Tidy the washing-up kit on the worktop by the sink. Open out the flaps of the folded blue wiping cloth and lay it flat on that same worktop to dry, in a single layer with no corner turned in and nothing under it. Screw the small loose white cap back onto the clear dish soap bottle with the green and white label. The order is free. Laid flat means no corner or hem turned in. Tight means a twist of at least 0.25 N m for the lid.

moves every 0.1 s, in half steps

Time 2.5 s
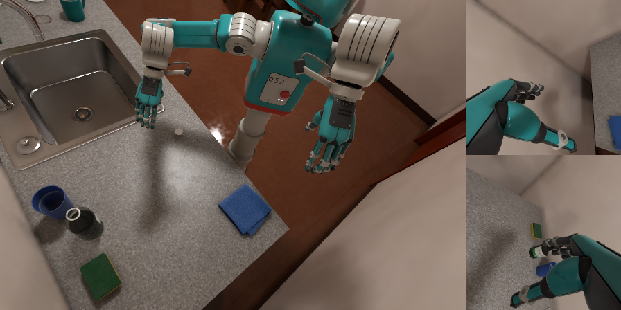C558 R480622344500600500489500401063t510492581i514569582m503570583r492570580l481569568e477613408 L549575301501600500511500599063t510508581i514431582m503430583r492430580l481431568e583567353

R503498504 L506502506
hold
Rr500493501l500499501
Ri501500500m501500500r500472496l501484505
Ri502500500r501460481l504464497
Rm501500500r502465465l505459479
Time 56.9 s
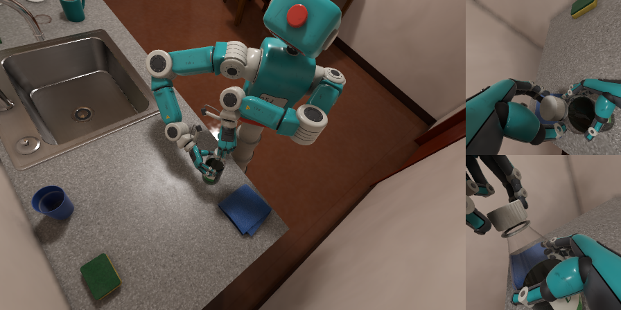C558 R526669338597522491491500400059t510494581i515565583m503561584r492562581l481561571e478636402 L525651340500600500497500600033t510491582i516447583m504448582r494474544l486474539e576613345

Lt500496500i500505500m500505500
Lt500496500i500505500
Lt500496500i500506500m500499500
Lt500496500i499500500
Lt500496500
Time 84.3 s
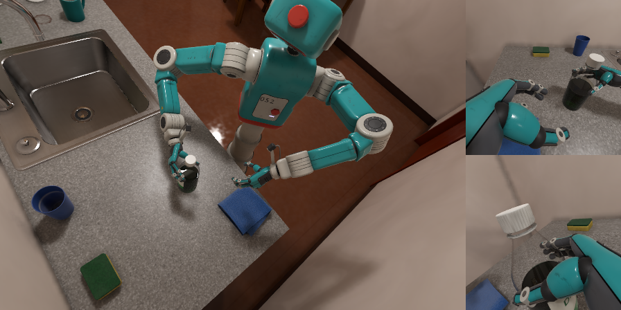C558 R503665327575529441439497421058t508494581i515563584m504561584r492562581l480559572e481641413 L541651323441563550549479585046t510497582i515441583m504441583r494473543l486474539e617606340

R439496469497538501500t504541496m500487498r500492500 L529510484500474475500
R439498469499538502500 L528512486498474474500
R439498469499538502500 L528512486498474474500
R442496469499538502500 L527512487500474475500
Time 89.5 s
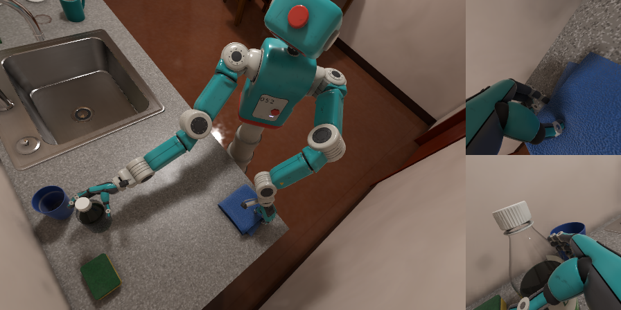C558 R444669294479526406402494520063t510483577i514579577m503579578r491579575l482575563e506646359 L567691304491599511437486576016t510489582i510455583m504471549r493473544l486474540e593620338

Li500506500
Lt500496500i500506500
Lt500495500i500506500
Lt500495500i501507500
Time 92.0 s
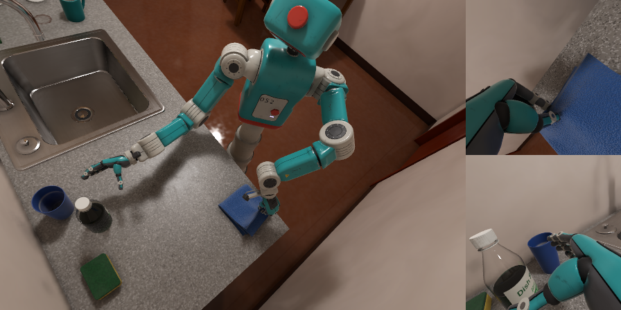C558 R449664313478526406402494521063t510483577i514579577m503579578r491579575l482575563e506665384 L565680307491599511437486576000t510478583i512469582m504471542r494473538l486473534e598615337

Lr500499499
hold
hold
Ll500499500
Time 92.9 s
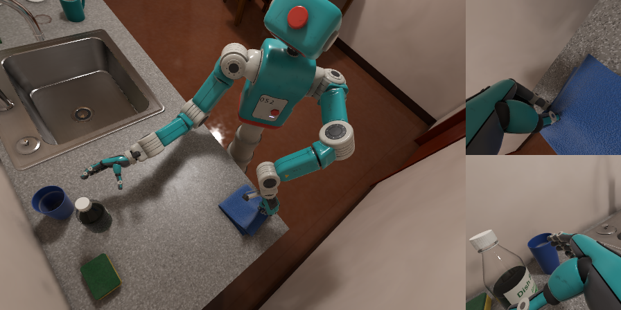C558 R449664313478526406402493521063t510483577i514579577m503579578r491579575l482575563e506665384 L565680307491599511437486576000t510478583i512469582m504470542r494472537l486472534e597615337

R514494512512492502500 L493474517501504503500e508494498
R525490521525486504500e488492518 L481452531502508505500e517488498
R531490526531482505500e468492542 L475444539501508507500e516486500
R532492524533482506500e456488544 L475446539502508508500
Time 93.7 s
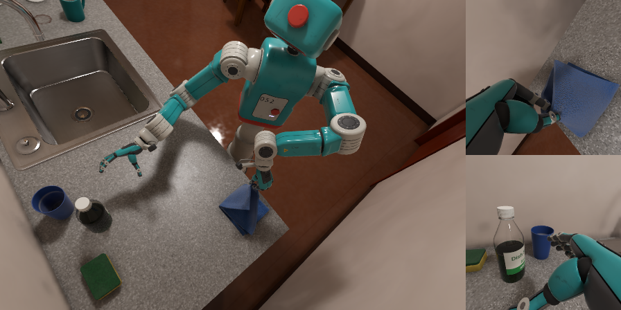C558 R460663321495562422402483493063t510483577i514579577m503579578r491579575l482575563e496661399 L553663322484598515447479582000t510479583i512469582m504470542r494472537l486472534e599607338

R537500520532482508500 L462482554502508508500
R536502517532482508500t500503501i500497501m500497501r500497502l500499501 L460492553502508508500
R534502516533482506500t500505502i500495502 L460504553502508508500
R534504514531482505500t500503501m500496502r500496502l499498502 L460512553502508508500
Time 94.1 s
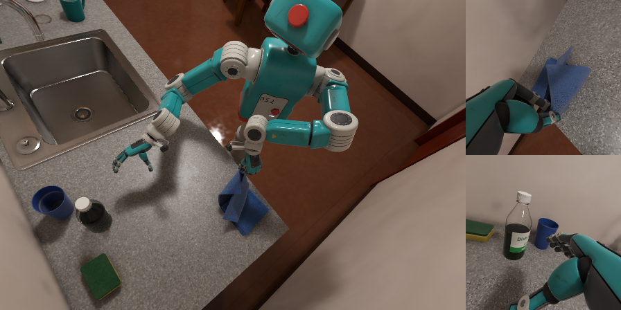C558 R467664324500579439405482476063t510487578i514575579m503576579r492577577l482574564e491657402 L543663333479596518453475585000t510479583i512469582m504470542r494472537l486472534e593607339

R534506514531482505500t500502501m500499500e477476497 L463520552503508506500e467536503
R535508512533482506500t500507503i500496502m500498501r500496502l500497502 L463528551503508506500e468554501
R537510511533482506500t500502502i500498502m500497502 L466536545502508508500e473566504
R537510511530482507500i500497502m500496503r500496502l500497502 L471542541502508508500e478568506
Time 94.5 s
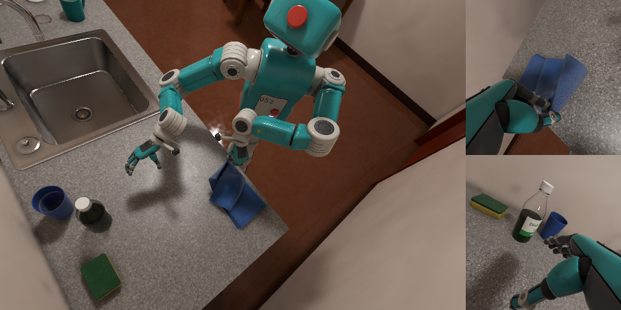C558 R475667327503591459410485460063t510491581i514572581m503573581r492573579l482571566e487653401 L535669343476595521460471587000t510479583i512469582m504470542r494472537l486472534e587617340

R539510512530484507500t500501501m500497502 L474548536502508508500e483570511
R539510512533484506500t500508502i500496501m500498500r500496501l500497502 L477552533502508508500e487572516
R536512513533482506500t500504501m500496500 L483554527501508507500e492570519
R537512511533482506500t500506502m500498501r500496500l500497502 L489556521501508507500e498568521
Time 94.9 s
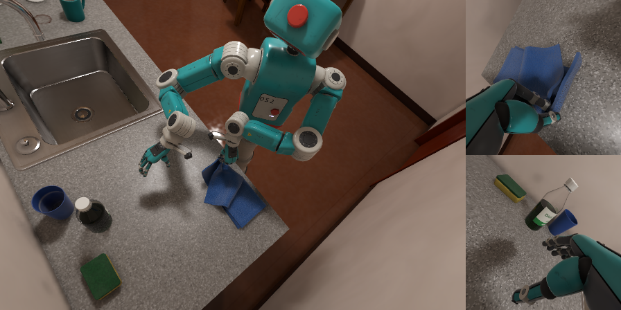C558 R482670330502598482416492446063t510495582i514568582m503569582r492568580l482568568e485651397 L530681349472593524466468588000t511479583i512469582m504470542r494472537l486472534e584632343

R539510512533482506500t500499500i500498501m500497501 L492554514502506505500e503558520
R536510513528484506500t500501500m500497500 L497548510502506505500e504546518
R523506508519490503500m500497500 L499530506e503526511
Ri500499500
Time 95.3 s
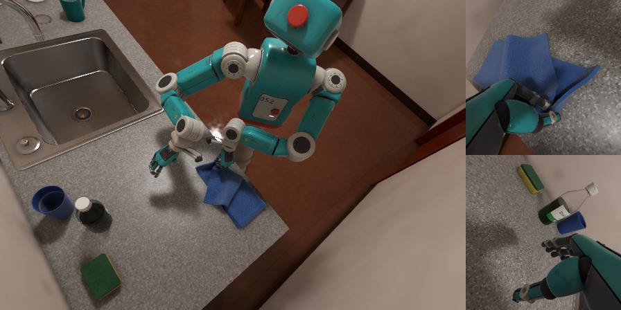C558 R488672331500600500422500438060t510496582i514566583m503566583r492566580l481566569e486650393 L529689350470592526470466589000t511479583i512470582m504470542r494472537l486472534e585641346

hold
hold
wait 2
R504500502
R504500500 L503498499
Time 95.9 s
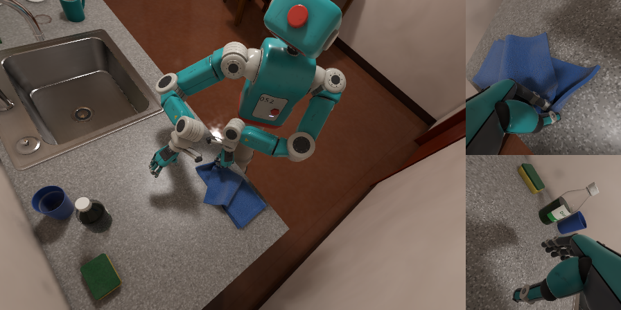C558 R488672331500600500422500438060t510496582i514566583m503566583r492566580l481566569e486650392 L529689350470592526470466589000t511479583i512470582m504470542r494472537l486472534e585641346

hold
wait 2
Rt500499500
Ri499501500m500491499r500495500l500499501
Rt500497500i498502500m500473489r500480496l501487503
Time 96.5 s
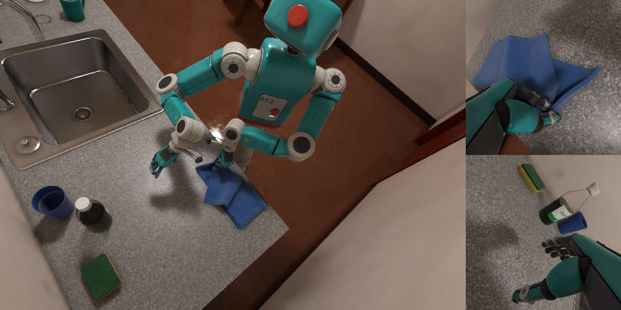C558 R488672331500600500422500438059t510495582i513567583m503561582r492563580l481565569e486650392 L529689350470592526470466589000t511479583i512470582m504470542r494472537l486472534e585641346

Rt500497499i497503499m501465474r501463480l504467497
Rt500497499i497502499m501474470r502467468l505461479
Rm501489477r501481471l503474468
hold
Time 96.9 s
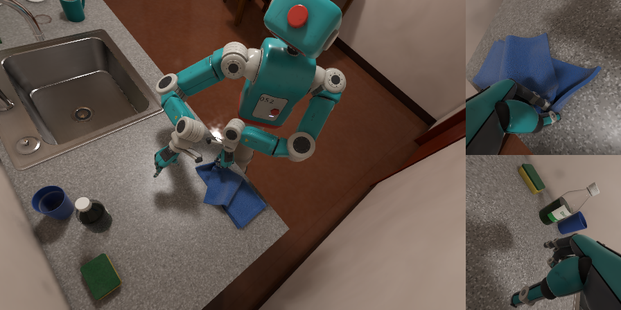C558 R488672331500600500422500438046t510493581i510568582m504529551r493527549l486525547e486650392 L529689350470592526470466589000t511479583i512470582m504470542r494472537l486472534e585641346

Rl500500489
Rl500501497
Rr500500498 Lt501479491i503516491
Lt500492496i500502498m500501503r500501502l500500501
Rl500500499 Lt500506499i499485501m500501505r500501504l500501503
Rr500500499 Lt499511499i498479501m500500505r500501506l501502504
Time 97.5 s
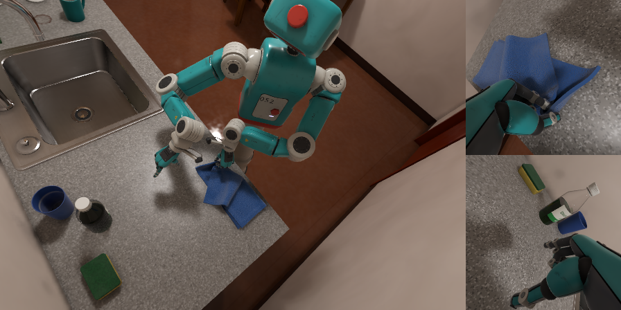C558 R488672331500600500422500438047t510492581i510568582m504529550r493526545l486526540e486650392 L529689350470592526470466589000t510479582i511467582m504471544r494473539l486473535e585641346

Lt500513499i499478500m500500503l500501504
Rr500500499 Lt499508500i499488500l500501503
Lt500503500i500496500m500500502l500500501
Lm500500502
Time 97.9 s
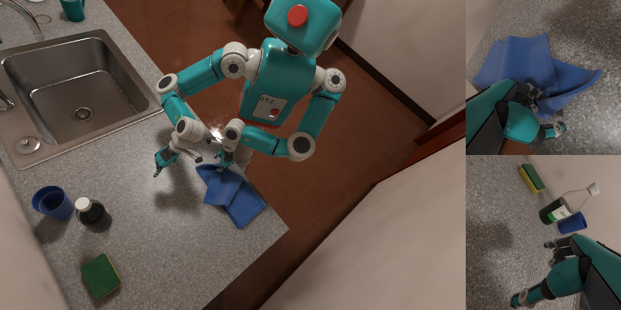C558 R488672331500600500422500438047t510492581i510568582m504529550r493526544l486526539e486650392 L529689350470592526470466589022t510491582i510447583m504471547r494473543l486474539e585641346

Rt500503501i500499500 L503490504i500501500
L503474504e502504501
Rt500506502i500497501 L502464505e503508504
Rt500511502i500493502m500500499r500501499l501500499 L502460505e500506504
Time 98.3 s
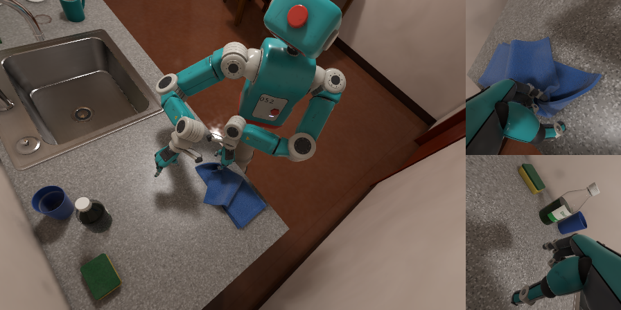C558 R488672331500600500422500438042t510495582i510565583m504529550r493526544l486526539e486650392 L529685350470592526470466589021t510490582i510448583m504471549r494473543l486474539e585642346

R506500501500496500500t500503501i500499500l501500500 L507466495497508501500e506498497
R514502499500490500500t500508501i500494501l500500499 L516478475494520499500
R523502494500486500500t500513500i500488501m500500498r500500498l500500498 L523486458490530497500
R526502494500484500500t500497499i500503499m500499500r500500501l500500501 L525488454490534497500
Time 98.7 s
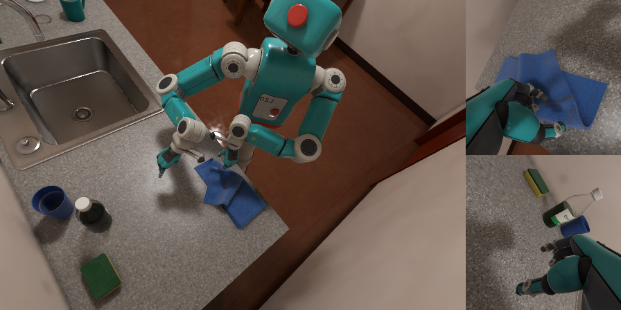C558 R490673330500600500426500433029t510505584i510558584m504529548r493527543l486526538e486651392 L531679346475593526482469593021t510490582i510448583m504471549r494473543l486474539e589640344

R525502495500484500500t500498500i500500499r501500500l500500501 L525488454490534497500
R525502495503484499500t500489498i500510498m500500501r500500501 L524488456490534497500
R525502495503484499500t500494499 L524490456490534497500
R525502495500486500500 L524492456489534499500
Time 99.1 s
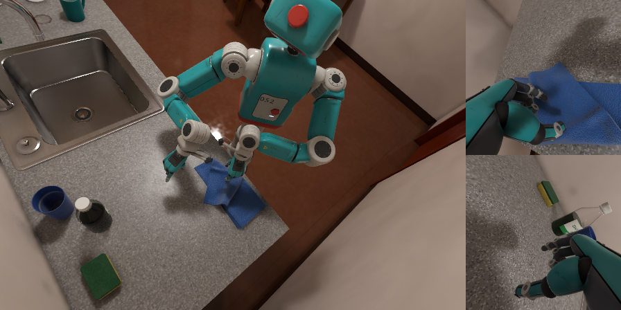C558 R495673329500600501434501425037t510499583i510563583m504529549r493527543l486526539e487652390 L536677335483595525505476597021t510490582i510448583m504471549r494473543l486474539e597636341

R528504495500486500500t500499500i500501500 L524494456488534498500
R531506494501484498500 L524496456488534496500
R534508491501482498500t500502501i500496501 L524498456490532497500
R542510489500480500500t500509501i500490501m500500499r500500499l501500499 L526500457490532497500
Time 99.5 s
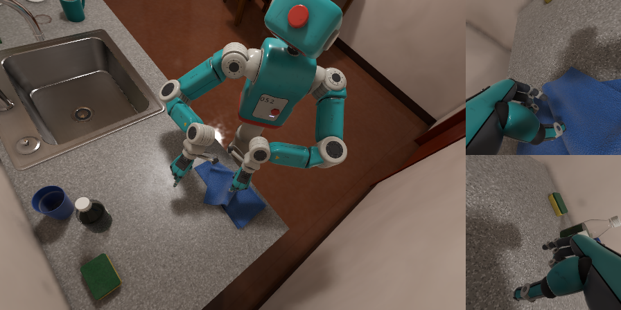C558 R501675327501600502444502418039t510498583i510564583m504529549r493527543l486526539e489653388 L541677325491598520529483594021t510490582i510448583m504471549r494473543l486474539e603633339

R547510489502480501500t500502500i500497500m500500501r500500501l501500500 L526502457490534497500i500499500
R548512487503480499500t500500499i500499499m500500501r500500501 L524504456489534499500
R548514487501480498500t500498499i500501499m500500501r500500501 L523506458489534499500t500501500e517486498
R548512487501480498500t500501499 L525508459490534497500e508492498
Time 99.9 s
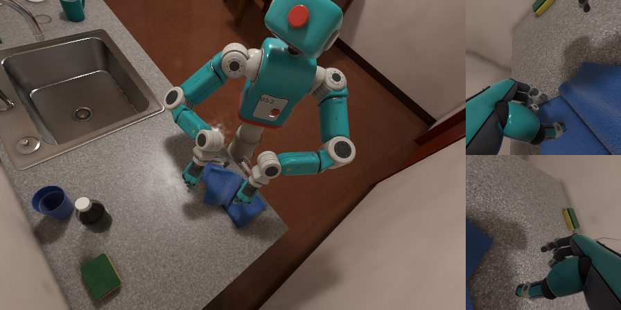C558 R511678323501600503457503410033t510501583i510559583m504529549r493527544l486526539e493656384 L546678315497599515551489585021t510490582i510447583m504471549r494473543l486474539e608631339

R548512487501480498500t500503500i500497500 L525510459488534496500i500499500e507496499
R548512487500480500500t500503500 L525512459490534497500
R548514487500480500500t500504500i500496500 L525510459490534497500t500501500
R548514487501480498500 L525510459490534497500
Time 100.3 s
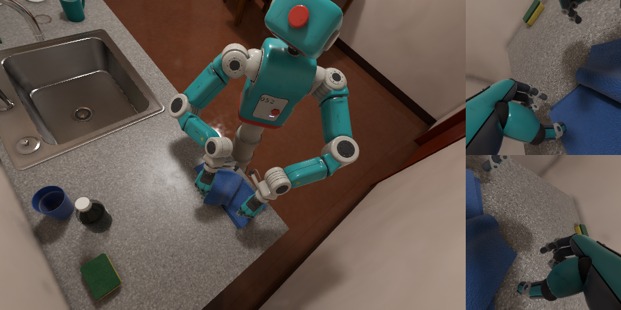C558 R521681320501600504470504405029t510504582i510556583m504529549r493527544l486526539e498658380 L550680306502600508571493571023t510491582i510447583m504471549r494473543l486474539e609630339

R537510490501484498500t500503500 L519508469490526497500
R520504497500492500500i500498500 L509502487
Rt501508499i501491499m500500499r500500499l500500499 L503500499497504501500
Rt500502500i500497500l499500500
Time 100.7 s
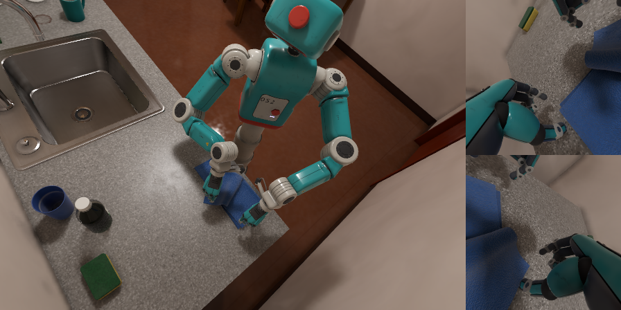C558 R526682318501600505477505403023t510508582i510552583m504529549r493527544l486526539e500659378 L553682301504600503578495562023t510492582i510447583m504471549r494473543l486474539e609631339

Ri500502500m501500500l499500500 L502498505500500500500
Rl500500501
Rt500498500m500500501l501500500
R499498502
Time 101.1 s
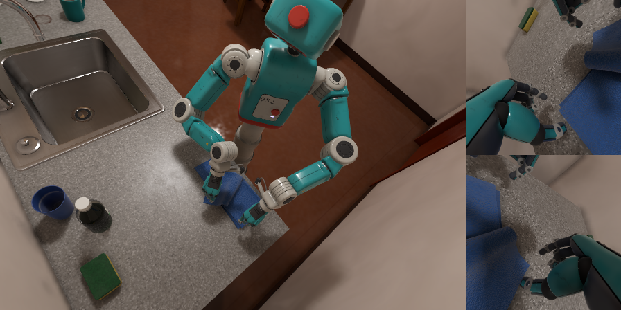C558 R526682319501600505477505403022t510509582i510553583m505529549r493527543l485526539e500659378 L553682301504600503578495562023t510492582i510447583m504471549r494473543l486474539e609631339

hold
hold
hold
R501514503 L503512504500498500500
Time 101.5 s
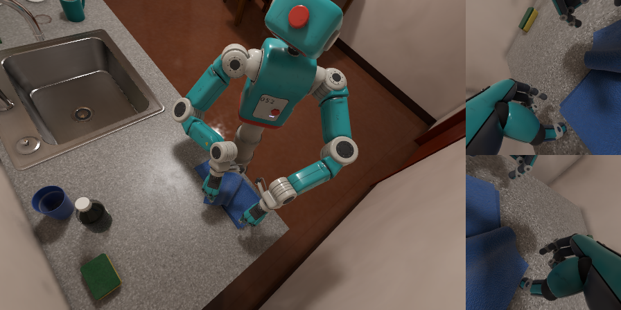C558 R525683318501600504477505403024t510508582i510554583m504529549r493527543l486526539e500659379 L553682301504600503578495562023t510492582i510447583m504471549r494473543l486474539e609631339

R499528502 L503528504
R497534501 L503534504500496500500
R498534499 L503534506500496500500
R500534500 L503532506500496500500
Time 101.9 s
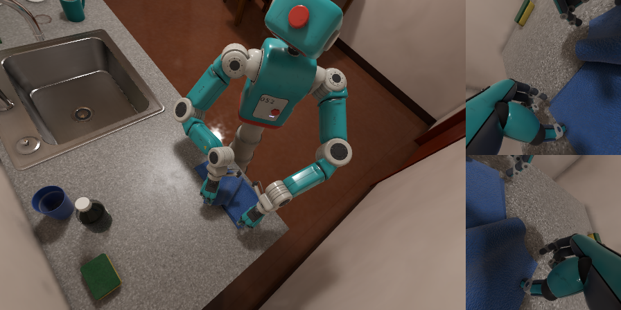C558 R525690318501600505477505403024t510508582i510554583m504529549r493527543l486526539e501660380 L553689301504600504577495564023t510492582i510447583m504471549r494473543l486474539e607635340

R499532502 L504530505
R501520503 L503520504500498500500
hold
hold
Rt500505500i500495500 Lt500495500i500505500
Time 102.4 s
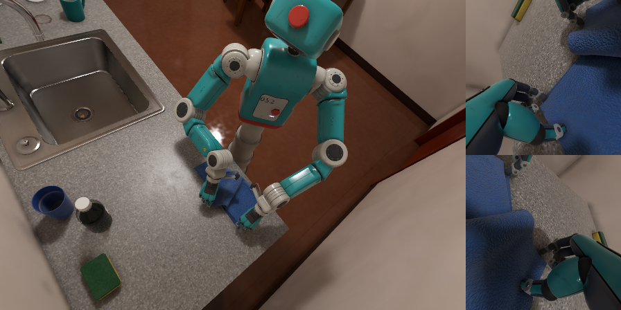C558 R524694318501600505477505403024t510508582i510554583m504529549r493527543l486526539e501661381 L553693301504600504576495565023t510492582i510446583m504471549r494473543l486474539e606637340

Rt500506500
Ri500495500 Lt500495500i500505500
Rt500505500i500495500 Lt500495500i500505500
Rt500505500i500495500
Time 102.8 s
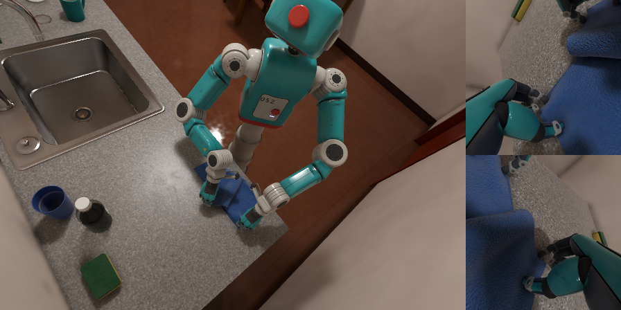C558 R524694318501600505477505403017t510511582i510548583m504529549r493527543l486526539e501661381 L553693301504600504576495565016t510487582i510452583m504471549r494473543l486474539e606637340

Rt500505500i500495500 Lt500495500i500505500
Rt500506500i500495500 Lt500495500i500505500
Rt500506500i500494500 Lt500495500i500505500
Rt500507500i500494500 Lt500495500i500505500
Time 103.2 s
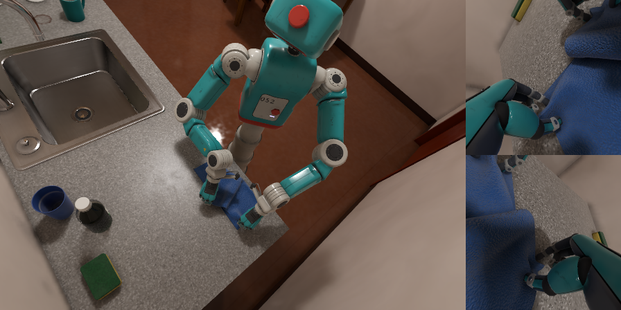C558 R524694318501600505477505403011t509515583i510543583m504529549r493527543l486526539e501661381 L553693301504600504576495565009t510483582i510457583m504471549r494473543l486474539e606637340

Rt500507500i500494500 Lt500495500i500505500
Rt501508499i501493499 Lt500494500i500505500
Rt500509499i501492499 Lt500493500i500506500
Rt500510499i501492499 Lt500493499i501506499
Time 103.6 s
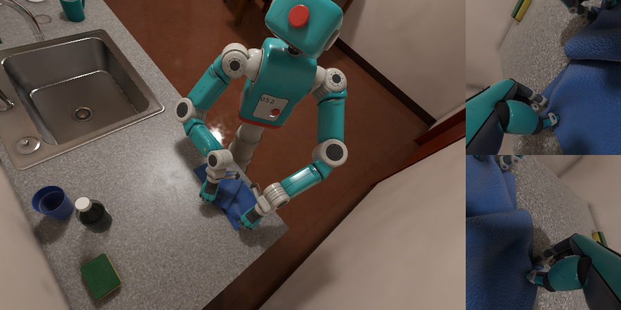C558 R524693318501600505477505403005t510519583i510538584m504529549r493527543l486526539e501661381 L553693301504600504576495565002t510478583i510462583m504471549r494473543l486474539e606637340

Ri501493498 Lt500492499i501507498
Rt500504499i501491498 Lt500491499i501507498
Rt501511497i502491497m500500499 Lt500494499
Rt502518494i503486494m500500498r500500499l500500499 Lt501491497
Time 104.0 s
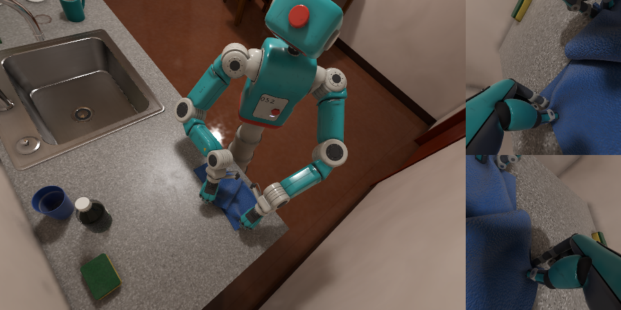C558 R524693318501600505477505403001t509520583i511534583m504529549r493527543l486526539e501661381 L553693301504600504576495565000t509476584i510463584m504471549r494473543l486474539e606637340

Rt503524490i504482491r500500498l500500498 Lt502484494i503515494m500500499r500500499l500500499
Rm500500498 Lt503477490i504520490m500500498r500500498l500500498
Rm500500498r500500498 Lt503477490i504521490
R499498502m500500498r500500498l501500498 L503496504m500500498r500500498
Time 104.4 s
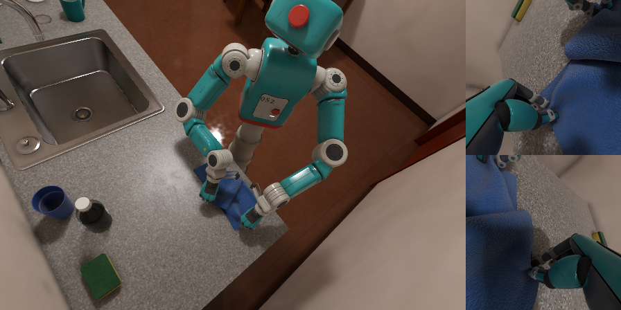C558 R525693318501600505477505403000t509522583i511533583m504529547r493527541l486526537e501661381 L553693301504600504576495565000t510476583i511464583m504471547r494473542l486474537e606637340

R495480504t503523490i504482490m500500498 L503476504m500500498r500500498l501500498
R490458506m500500498r500500498 L500456504t503477490m500500498
R488446509m500500498l500500498 L500446504m500500498r500500498
R488448509m500500498r500500498 L502448505m500500498l500500498e511468492
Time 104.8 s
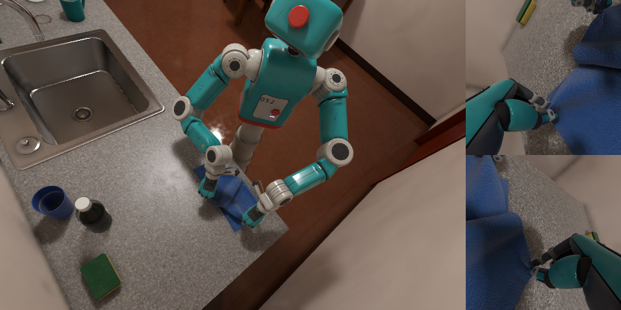C558 R523687319501600505477505403000t509523583i511532582m504529544r494526539l486526535e499659381 L553686301504600504576495565000t510476583i511465583m504471545r494473540l487474536e608633339

R494468506m500500498 L503468506m500500498r500500498
R500488504m500500498r500501499l500501499 L503488504m500500498
Lm500500498l500499500
Rm500501499 L503498504r499499499l500499500
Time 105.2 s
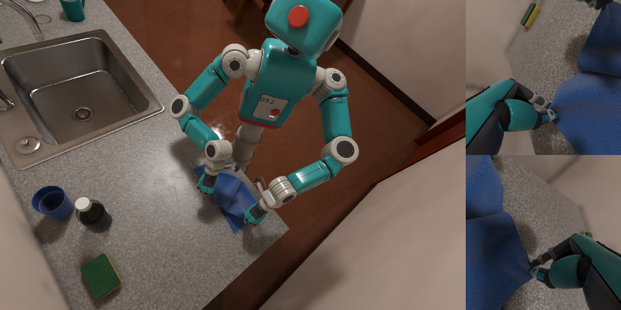C558 R522683319501600505477505403000t509523583i511532582m504529542r494527537l486527534e498658380 L553682301504600504576495565000t510476583i511465583m504471542r494473538l486474534e609630339

Rl500501500 Lm500499499
Rr500501499
Lr500499499
hold
hold
L502498505
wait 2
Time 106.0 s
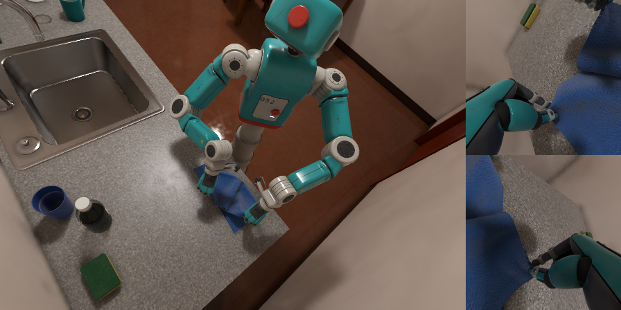C558 R522683319501600505477505403000t509523583i511532582m504530541r494528537l486528534e498658381 L553681301504600504576495565000t510476583i511465583m504470542r493472537l486473534e610630339

hold
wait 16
R479464498492500502500e481480497 L487466495494498506500
R458430493485500503500 L472434485489496512500
R447416492482500504500 L465418481486496513500
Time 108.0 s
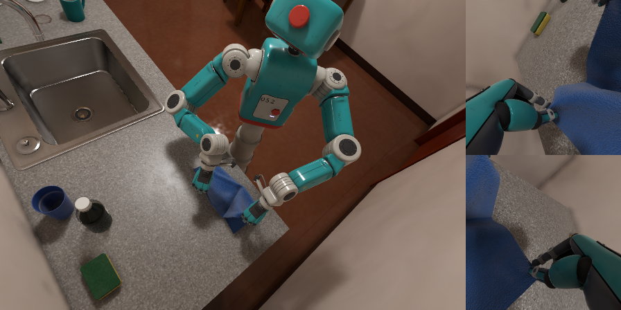C558 R516673318499600498477497403000t509524583i511533582m504530541r494528537l486528534e494655381 L549673299498600499575502566000t510476583i511464583m504470542r493472537l486473534e609628338

R447416494484500505500 L467418482486496513500
R448416495484502505500 L467420482486496513500
R449416493484502505500 L467422482486496513500
R447418492484500505500 L467424482487496516500
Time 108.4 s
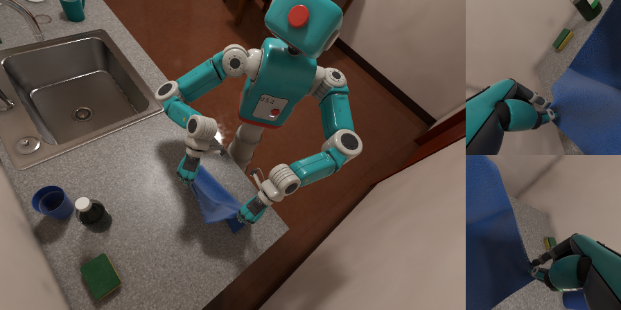C558 R504656316496599486477485404000t509524582i511533583m504530541r494528537l486528534e487647381 L541656294489599489572515568000t510475583i511464583m504470542r493472537l486473534e605622337

R446422491482500504500 L468424480487496516500
R443424492480500503500 L464424478484496516500t503477490
R440424493479502505500 L460422478482494516500
R437424491478502506500 L456424476482494517500
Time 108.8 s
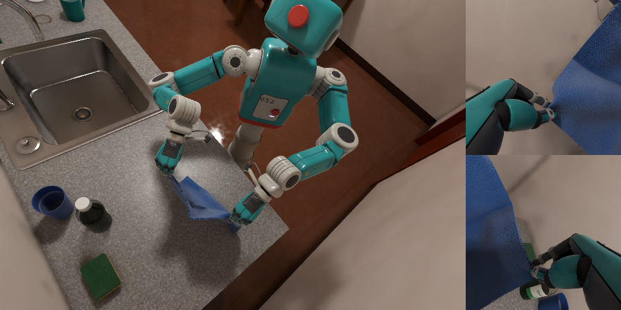C558 R491640313493596472477471407000t509524582i511533583m504530541r494528537l486528534e482640383 L531640288479595477567531568000t509474583i511464584m504470542r493472537l486473534e598616337

R435426490478500506500 L456428476483494518500
R437428491479500505500 L457430474483496518500
R440434493479502505500 L460434476482496517500
R462458498486502504500 L477458488487496511500
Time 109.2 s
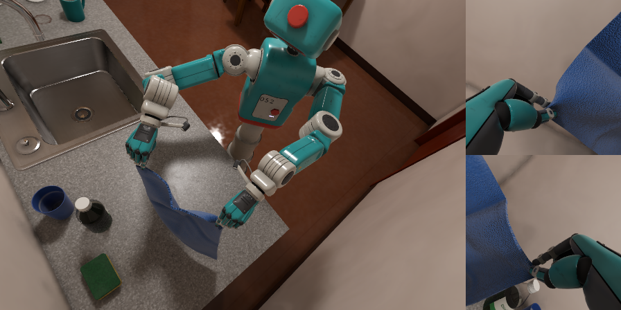C558 R477626310490590458478457412000t509524582i511533583m504530541r494528537l486528534e480634383 L521626282468588466560547565000t509474583i511463584m504470542r493472537l486473534e584612341

hold
R504496502
L510500507
hold
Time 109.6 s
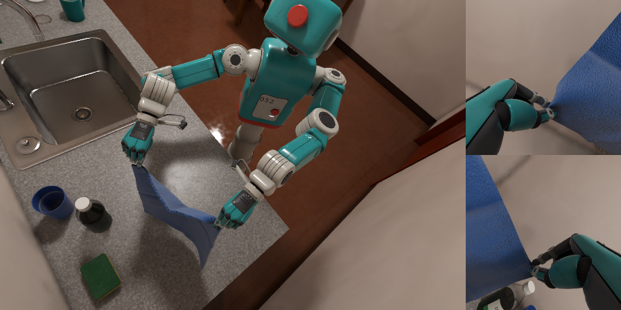C558 R477625310489590458478456413000t509524582i511533583m504530541r494528537l486528534e480633383 L521625281468588465559548565000t509474583i511463584m504470542r493472537l486473534e582611342

hold
hold
hold
R504500505
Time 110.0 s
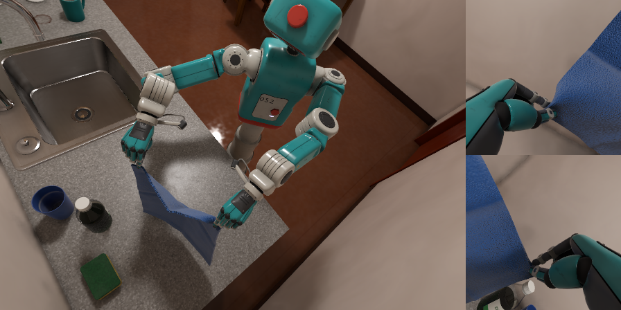C558 R477625310489590458478456413000t509524582i511533583m504530541r494528537l486528534e480633383 L521625281468588465559548565000t509474583i511463584m504470542r493472537l486473534e582611342

hold
R504498505
hold
hold
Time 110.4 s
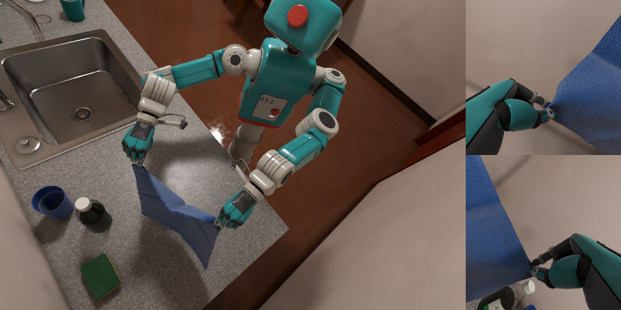C558 R477625310489590458478456413000t509524582i511533583m504530541r494528537l486528534e480634383 L521625281468588465559548565000t509474583i511463584m504470542r493472537l486473534e582611342

hold
R505526507 L509526512
R509554514 L513554518
R516568525 L519568528e549526481
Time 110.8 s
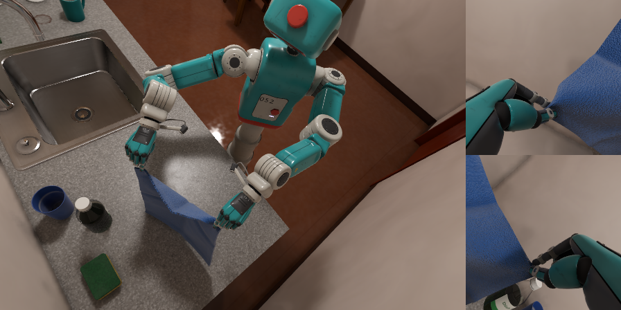C558 R478632312489590458478456413000t509524582i511533583m504530541r494528537l486528534e479636387 L522632283468588465559548565000t509474583i511463584m504470542r493472537l486473534e586614340

R522568535 L523570537
R528570545 L531572548
R532570549 L533570557
R534572555 L535570557
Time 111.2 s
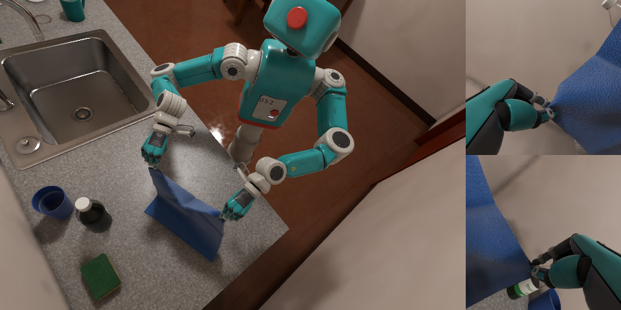C558 R483645319489590457478456413000t509524582i511533583m504530541r494528537l486528534e481645398 L527646291468588464559548565000t509474583i511463584m504470542r493472537l486473534e599621337

R533572557 L536572556
R533572557 L536572556
R536572556 L536570556
R536570556 L535568557
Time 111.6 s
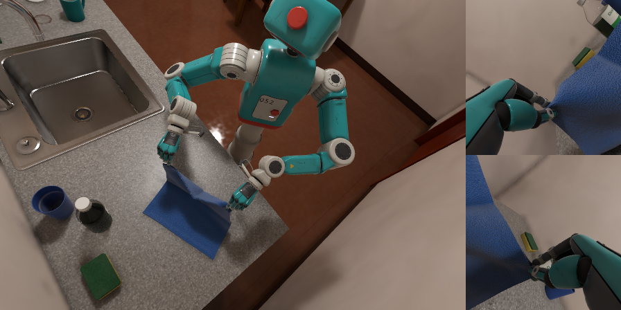C558 R490663332489590458478456413000t509524582i511533583m504530541r494528537l486528534e490655412 L535663303467588465559548565000t509474583i511463584m504470542r493472537l486473534e609634339

R537568558 L535568557i504522489
R537566558 L537566558
R538564559 L538564559
R538562559 L538562559
